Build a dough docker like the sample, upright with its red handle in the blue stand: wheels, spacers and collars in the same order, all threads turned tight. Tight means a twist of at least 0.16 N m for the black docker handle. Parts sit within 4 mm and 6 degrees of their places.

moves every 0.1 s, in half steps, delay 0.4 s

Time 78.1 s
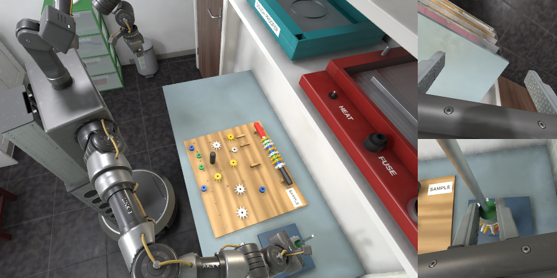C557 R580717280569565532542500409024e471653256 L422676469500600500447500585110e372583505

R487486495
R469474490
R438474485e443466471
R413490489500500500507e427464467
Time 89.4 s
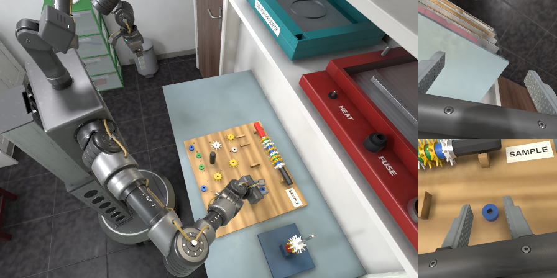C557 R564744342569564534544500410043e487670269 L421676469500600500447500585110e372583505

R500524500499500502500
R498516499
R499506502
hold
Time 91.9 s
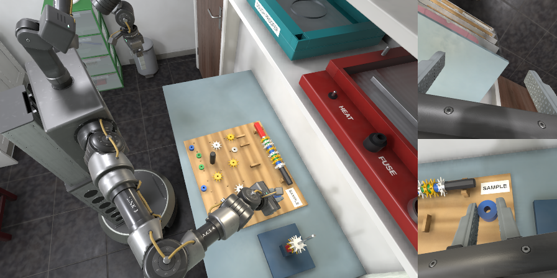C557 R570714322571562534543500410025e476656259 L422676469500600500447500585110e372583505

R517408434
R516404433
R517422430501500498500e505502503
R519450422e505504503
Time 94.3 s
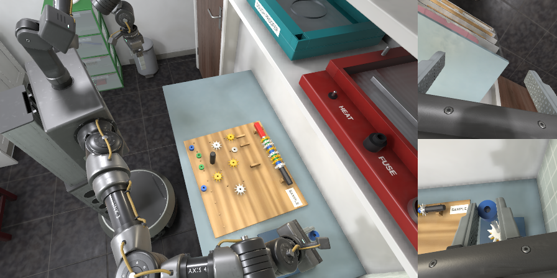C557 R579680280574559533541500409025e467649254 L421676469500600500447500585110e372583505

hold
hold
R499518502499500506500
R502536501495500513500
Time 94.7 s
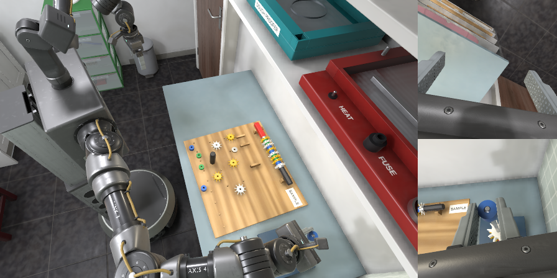C557 R579682280574559533541500409025e466649253 L422676469500600500447500585110e372583505

R502556501496500512500
R502570501496500507500
R502584501
R502588501
R500580500
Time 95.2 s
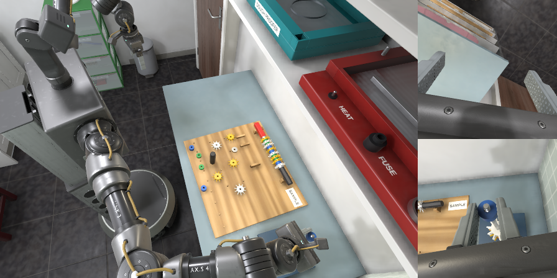C557 R580686280570563532541501409025e469650255 L421676469500600500447500585110e372583505

R500564500
R500542500
R500526500500500500517
R498512499
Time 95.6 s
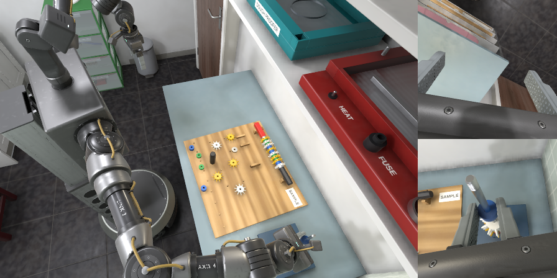C557 R580704281569565531541500409025e470651255 L421676469500600500447500585110e372583505

hold
hold
R498496499
R488484496
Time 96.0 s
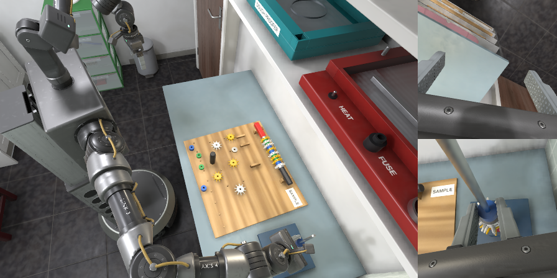C557 R580712280569565532541500409030e470652255 L422676469500600500447500585110e372583505

R473474492
R442474485e444474472
R418484488500496500507e425468466
R414504520500488500500e439480474
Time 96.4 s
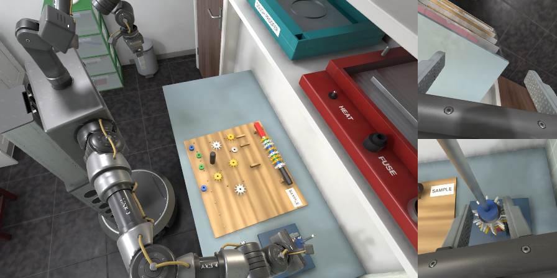C557 R580712280569565532541500409042e469651255 L422676469500600500447500585110e372583505

R427524560500478500500
R439538588502472501500
R443546592502470501500
R443542592500470500500
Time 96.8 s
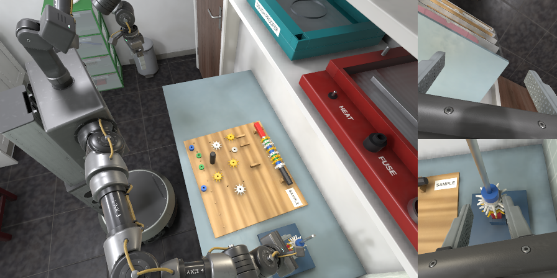C557 R567708278569565532543500410049e457646249 L421676469500600500447500585110e372583505

R440540590500472500500
R440540590502472501500
R440540590502472501500
R442540591500472500500e518516505
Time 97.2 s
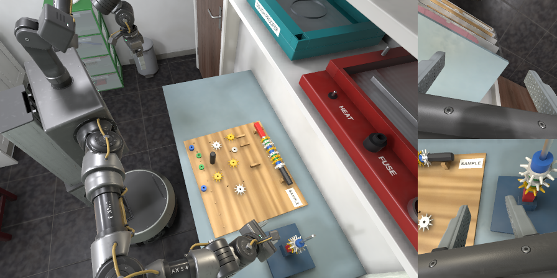C557 R556714293562565544557500418049e455646249 L422677469500600500447500585110e372583505

R443540589500472500500e523520508
R443540589500470500500e530522512
R441542589500470500500
R441540589502472501500
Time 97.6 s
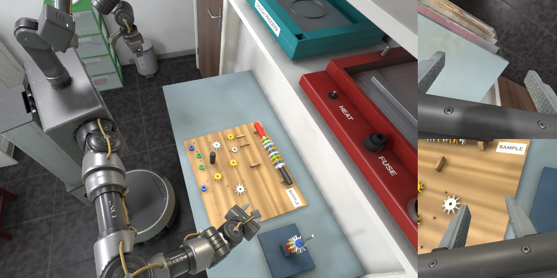C557 R542724314551565556574500432049e458648250 L421676469500600500447500585110e372583505

R441540589502472501500
R441540589500472500500
R442540587500472500500
R445536581500474500500
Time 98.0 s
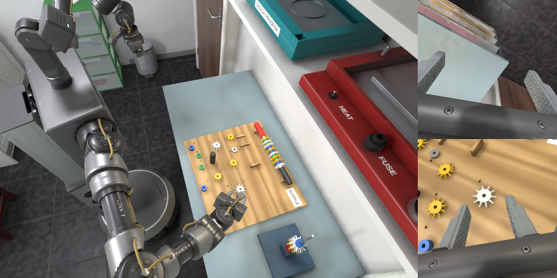C557 R532732331540565565585500447049e463651252 L421676469500600500447500585110e372583505

R451530569500478500500
R471518541500486500500
R488506514
R498500499
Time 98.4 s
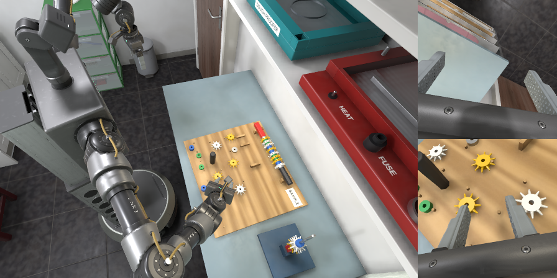C557 R518741351525565572595500467049e475659259 L422676469500600500447500585110e372583505

hold
hold
R503518506
R505534512
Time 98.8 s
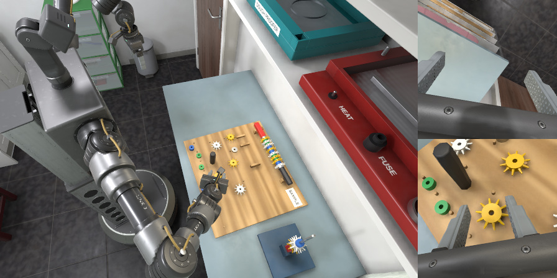C557 R513744359519565574597500475049e479662261 L422677470500600500447500585110e372583505

R503540511
R502532505
R499518502
hold
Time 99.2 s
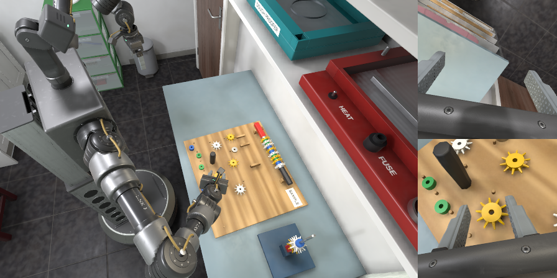C557 R513745359519565574597500475049e479663262 L421676469500600500447500585110e372583505

R500500500
R500500500500498500460
R500500500500498500460
R500500500501500498460
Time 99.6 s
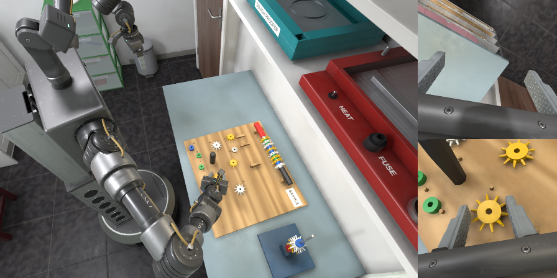C557 R514752361518565574597501475049e482666264 L422676469500600500447500585110e372583505

R500500500500500500466
R500496500500500500500
R500476500
R504452497500502500500
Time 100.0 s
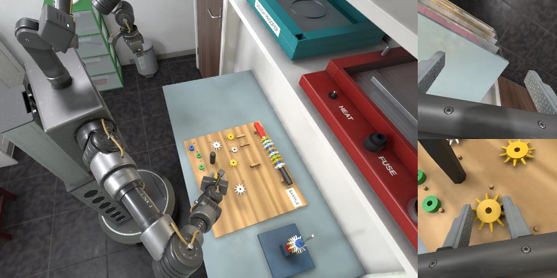C557 R514752360518565574597500476034e482666264 L421676469500600500447500585110e372583505

R520430476500510500500
R538420455503518499500
R552418437503522499500
R559422432503526499500
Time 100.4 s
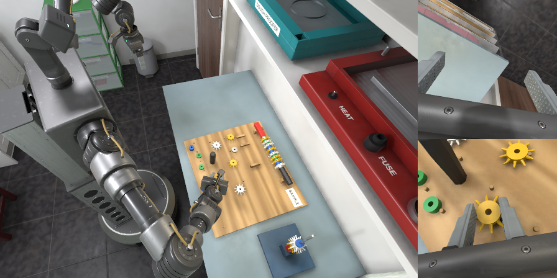C557 R514749360519564574597500476032e480664263 L422676469500600500447500585110e372583505

R564426428501528498500e448470470
R563428430501526498500
R564426428501526498500
R561426429501528498500
